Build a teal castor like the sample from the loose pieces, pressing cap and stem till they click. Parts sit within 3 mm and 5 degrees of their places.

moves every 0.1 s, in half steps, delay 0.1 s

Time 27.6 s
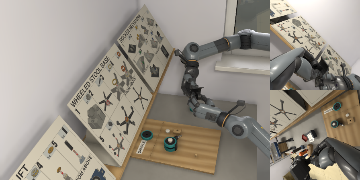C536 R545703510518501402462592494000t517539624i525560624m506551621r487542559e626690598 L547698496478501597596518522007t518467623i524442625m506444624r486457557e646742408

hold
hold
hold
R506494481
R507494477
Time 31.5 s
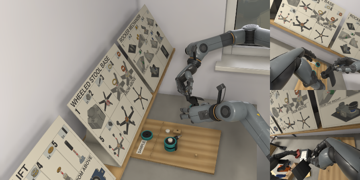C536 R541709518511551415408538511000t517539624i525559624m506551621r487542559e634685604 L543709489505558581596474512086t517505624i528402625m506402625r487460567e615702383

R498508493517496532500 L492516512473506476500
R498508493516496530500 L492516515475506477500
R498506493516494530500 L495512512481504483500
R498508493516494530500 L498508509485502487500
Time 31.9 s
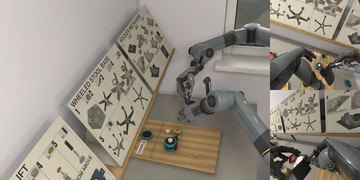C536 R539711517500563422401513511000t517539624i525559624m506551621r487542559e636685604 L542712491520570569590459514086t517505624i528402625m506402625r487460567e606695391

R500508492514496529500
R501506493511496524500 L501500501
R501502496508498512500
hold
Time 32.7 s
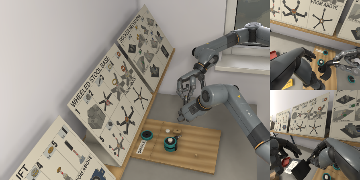C536 R539713516490570429401493507000t517539624i525559624m506551621r487542559e636684605 L542713492524572565589456516086t517505624i528402625m506402625r487460567e604694392

L500516508504506498500t500499500m500501500
L501530520508512497500t500495500i500504500m500505500
L504530525508510497500
L507526525507506498500t500496500m500505500
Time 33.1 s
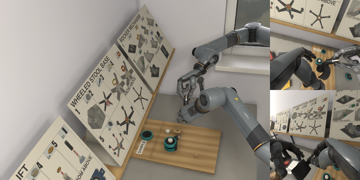C536 R539713516490570429401493507000t517539624i525559624m506551621r487542559e636684605 L543718495529568567588454508078t517500624i528405625m506406625r487460567e605697394

L508520521t500496500i500503500m500505500
L509514517t500496500i500503500m500505500
L506508508500500500500t500496500i500503500m500505500
Lt500496500i500503500m500505500
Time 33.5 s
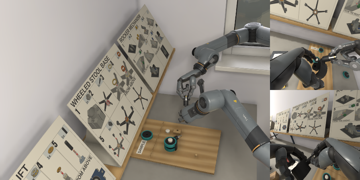C536 R539713516490570429401493507000t517539624i525559624m506551621r487542559e636684605 L544721499530567568588454507070t517496624i528408625m506411625r487460567e605699396

Lt500496500i500503500m500505500
Lt500496500i500503500m500505500
Lt500496500i500503500m500505500
Lt500496500i500503500m500505500
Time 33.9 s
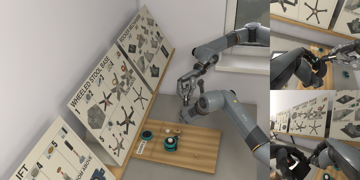C536 R539713516490570429401493507000t517539624i525559624m506551621r487542559e636684605 L544722499530567568588454507060t517491624i527412625m506418625r487460567e605700396

Lt500496500i500503500m500505500
Lt500496500i500503500m500505500
Lt500496500i500503500m500505500
Lt500496500i500504500m500505500
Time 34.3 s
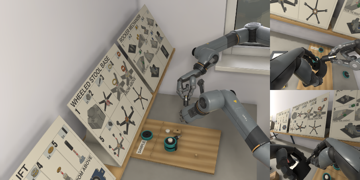C536 R539713516490570429401493507000t517539624i525559624m506551621r487542559e636684605 L544722499530567568588454507051t517487624i527415625m506424625r487460567e605700396

Lt500496500i500504500m500505500
Lt500501500i500504500m500500499
Li500505500
Li500505500
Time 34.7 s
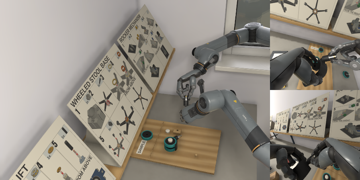C536 R539713516490570429401493507000t517539624i525559624m506551621r487542559e636684605 L544722499530567568588454507047t517487624i526421625m506426624r487460567e605700396

Li499506500
Li499506500
Lt500492499i500503499m500502500
Lt501478496i499508498m500508498r500500497
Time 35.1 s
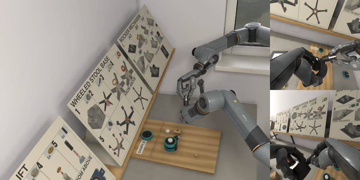C536 R539713516490570429401493507000t517539624i525559624m506551621r487542559e636684605 L544722499530567568588454507046t517488624i526425625m506426624r487460567e605700396

Lt502466492i499514496m500514496
Lt503466491i499518496m500514495r500500497
Lt504466491i498520496m500516495r500500497
Lr500500497
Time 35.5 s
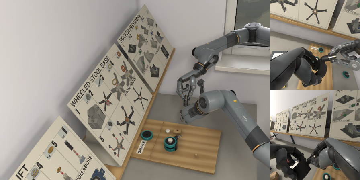C536 R539713516490570429401493507000t517539624i525559624m506551621r487542559e636684605 L544722499530567568588454507041t516483623i526425625m506427624r487459563e605700396

Lt504470492i499518496m500515495r500500497
L499500499t504476495i499514497m500511497r500500497
hold
Lt504474495i499515497r500499497
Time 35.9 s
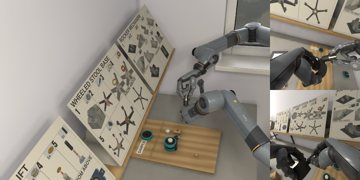C536 R539713516490570429401493507000t517539624i525559624m506551621r487542559e636684605 L544722499530567568588454506041t516484623i526425625m506428624r487459559e605700396

Lt504470493i499517496m500513496
Lt504467491i499518495m500514495
Rt502507498i499493498 Lt504465490i498519495m500515495r500499499
Rt500501500i500499500 L501500499501502501500
R501498501499502499500t500499500i500501500m500501500 L501498499
Rt500499500i500501500m500502500 L500498500t504472494i499515497m500512496r500499499
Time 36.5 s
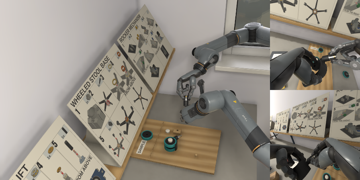C536 R539713516490570429401493508002t517537624i525560625m506551621r487542559e637684605 L544722499530567568589454505041t516484623i526425625m506428624r486458556e605700395

R502490510500500500500t501498499i500502499m500503500 Lt504476495i499514497m500510497
R504476525501498501500t501498500i500503500m500504501
R506452532507500501500t500490500i501508500m500511502r500499503 L499508507494502503500t503475495
R508426524518504500500t499487500i501511500m500515502r500499505 L494524519486508509500
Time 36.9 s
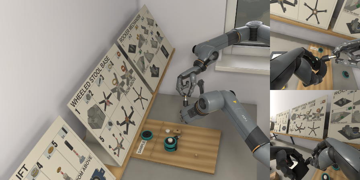C536 R540708520489571430401493508011t518533624i525565625m506557622r487541559e639681607 L544722499530568566589455506041t518484624i526425625m506428624r486457556e604700396

R507408501528508499500i501507500m500513502r500499506 L491536527481512515500
R505400477532510497500i500502500r500500505 L487540529478514518500
R502396459534510498500m500503501r500500503 L487542529477516520500t502473494i499515497m500511496r500500501
R502398448534510498500 L489544530477518520500
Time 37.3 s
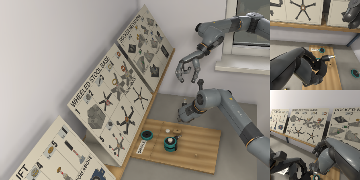C536 R540686518486585449401491513031t517523623i526571625m506570624r487540566e631668603 L541732505528582551594467502041t518484624i526425625m506428624r486457556e600699404

R500402443535510497500 L489544533477518520500t502470493i499516497m500513496
R500404441535510497500 L489542533477516520500t502467491i499518496m500514495e484490542
R500406438534508498500 L490542532478516518500t503465491i498519496m500515495
R500406438534508498500 L489544530478516518500
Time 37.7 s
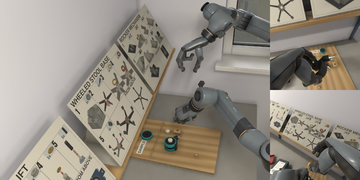C536 R540665506485595474402489518031t517523623i526571625m506570624r487540566e612656587 L538742512521592532598480493041t517484624i526425625m506428624r486457557e596697414

R500412441533510500500 L490544532477516520500t504465490
R500424446528508499500 L492544530478516521500
R502446462520506499500 L492546530478516521500
R502476483 L492548530478516518500
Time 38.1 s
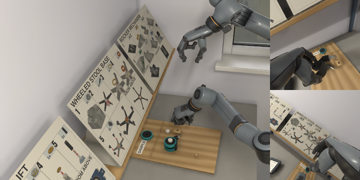C536 R540650496485599493403487521031t517523623i526571625m506570624r487540566e605643571 L536751517511598515598491484041t517483624i526425625m506428624r486457557e595697422

R500496500501500501500 L494544527480514517500
R499500507 L497534521484512515500
L499522513491508510500t503469492i499518496m500515495
L501510501t503476495i499514497m500511496r500500499
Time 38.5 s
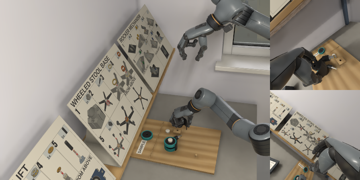C536 R540648496485599496403486522031t517523623i526571625m506570624r487540566e604641567 L534760522501600500597499475041t517483624i526425625m506428624r486457557e595699432

R503500494 L501502496
R501500496
hold
B501500496
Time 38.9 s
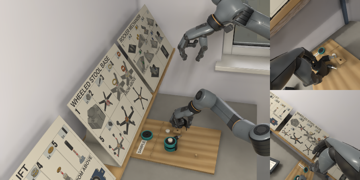C536 R540648495485599496403486521031t517523623i526571625m506570624r487540566e604641567 L534761521500600500597500474041t517484624i526425625m506428624r486457556e596699433

B503500486
B506500471
R500500503 B510500457
L500500506 B513499445
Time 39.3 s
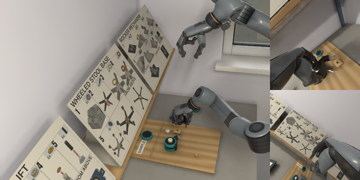C536 R539648505484599497405486528031t517523623i526571625m506570624r487540566e608641573 L535760532500600500594500467041t517484624i526425625m506428624r486457556e589699440

R498502509 B515499436
B516499430
L501500501 B517499428
L503498500 B517499428
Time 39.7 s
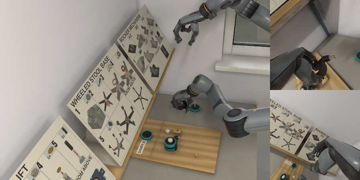C536 R538649533484599500412486545031t517523623i526571625m506570624r487540566e617641584 L540761560500600500587500451041t517484624i526425625m506428624r486457556e579699455

R503498500 B516499431
B515499437
B513499446
B510499458
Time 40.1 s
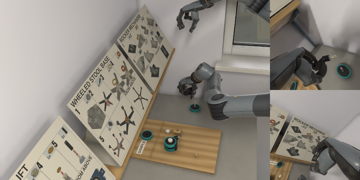C536 R545648563484599503423486562031t517523623i526571625m506570624r487540566e633641597 L552761589500600500575500434041t517484624i526425625m506428624r486457556e568699479

R500498494 L498498496 B506499473
R500498492 B503500488
R499498489 L498498493
hold
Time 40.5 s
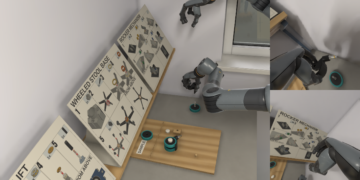C536 R548648572485599504427486567031t517523623i526571625m506570624r487540566e640641602 L557761598500600500570500429041t517484624i526425625m506428624r486457556e565699490

hold
hold
Lt501475495r500500501
R501500501
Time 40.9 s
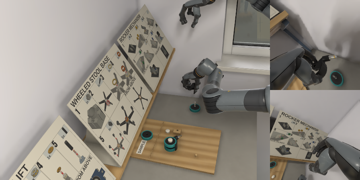C536 R548648572485599504427486567031t517523623i526571625m506570624r487540566e640641602 L557761597500600500571500429041t517484624i526425625m506428624r486457556e565699490

hold
hold
hold
L500534500
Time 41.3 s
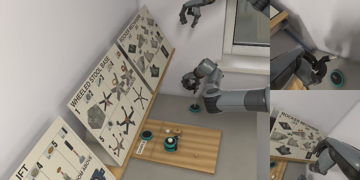C536 R548648572485599504427486567031t517523623i526571625m506570624r487540566e640641602 L557761597500600500571500429041t516484624i526425625m506428624r486457557e565699490

L500566500
L501570499t503473494i499515497m500512496
L501554499t503475495i499514497m500511497
L501530499
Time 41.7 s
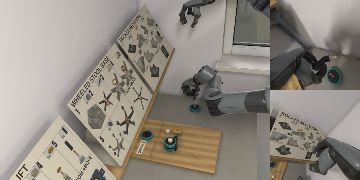C536 R548648572485599504427486567031t517523623i526571625m506570624r487540566e640641602 L557773597500600500571500429041t516484624i526425625m506428624r486457557e568704491

hold
hold
hold
L517506499503500497500
L534514498504500496500e501508496
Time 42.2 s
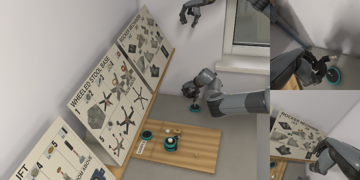C536 R548648572485599504427486567031t517523623i526571625m506570624r487540566e640641602 L557776597500600500571500429041t516484624i526425625m506428624r486457557e570707491

L538524497504500496500
L532528497504500496500
L521530498503500494500
L508526500t504475494
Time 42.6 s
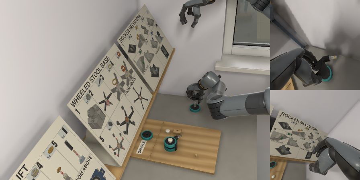C536 R548648572485599504427486567031t517523623i526571625m506570624r487540566e640641602 L564780597503600503571500429041t516484624i526425625m506428624r486457557e571709490

L501518499501500499500
L497510500
L497506500
L499506501
